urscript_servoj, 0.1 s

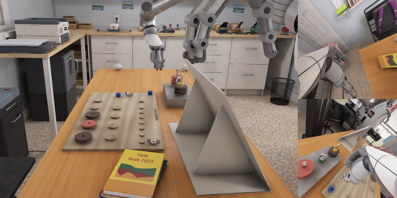R joints 86 96 -110 86 150 -72 -108, 464 -569 163, 0 1 -100, -2 100 1, 28, tips 15 28 134, 25 73 136, 7 73 136, -11 43 71. L joints 62 65 -31 120 65 -98 57, 638 284 388, 0 0 -100, -100 0 0, 104, tips 9 10 133, 25 -112 135, 6 -113 135, -11 -113 131. Torso joints 652. Base. Camera 864 626 453, -27 -90 -34, -96 28 2
servoj([1.5069, 1.6825, -1.9191, 1.4985, 2.6127, -1.2569, -1.8775]) # right
rq_move(185) # right
set_thumb([0.015, 0.028, 0.134]) # right
set_index([0.025, 0.073, 0.136]) # right
set_middle([0.007, 0.073, 0.136]) # right
set_ring([-0.011, 0.043, 0.071]) # right
servoj([1.0800, 1.1277, -0.5347, 2.0895, 1.1393, -1.7134, 0.9963]) # left
rq_move(0) # left
set_thumb([0.009, 0.010, 0.133]) # left
set_index([0.025, -0.112, 0.135]) # left
set_middle([0.006, -0.113, 0.135]) # left
set_ring([-0.011, -0.113, 0.131]) # left
set_torso([0.652])
set_base([0.000, 0.000, 0.0000])

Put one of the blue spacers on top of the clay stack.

servoj([1.3777, 1.5235, -1.8851, 1.2606, 2.6340, -1.3587, -2.0882]) # right
set_middle([0.007, 0.074, 0.136]) # right
set_ring([-0.011, 0.044, 0.071]) # right
servoj([1.0802, 1.1281, -0.5339, 2.0901, 1.1411, -1.7141, 0.9968]) # left
set_base([0.000, 0.000, -0.0001])
